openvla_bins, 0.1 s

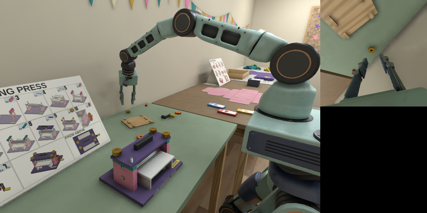R -190 -35 1078, -13 78 61, -96 6 -27, 45. Base. Camera 1203, 3 -94 -33

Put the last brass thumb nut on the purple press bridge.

128 133 130 128 128 128 83 128 128 128
